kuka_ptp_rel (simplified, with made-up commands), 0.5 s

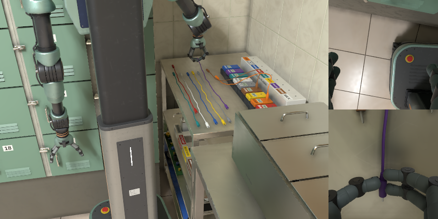R joints 18 36 57 33 -77 -105, 478 -554 909, 5 -5 -100, 7 100 -4, 4, tips 0 -12 129, 12 8 130, -12 10 131. L joints -6 2 32 -1 -18 91, 216 263 607, 15 3 -99, 0 -100 -3, 126, tips 0 75 145, 12 -74 147, -12 -74 147. Torso joints 907. Base. Camera -1256 180 1641, 84 -25 -49, -30 -95 -3

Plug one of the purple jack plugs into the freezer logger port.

R: PTP_REL {A1 -11.81, A2 7.09, A3 32.58, A4 -9.44, A5 -22.28, A6 -13.09}
R: GRIP(0.0)
L: PTP_REL {A1 0.03, A2 -0.02, A3 0.00, A4 -0.12, A5 -0.06, A6 0.10}
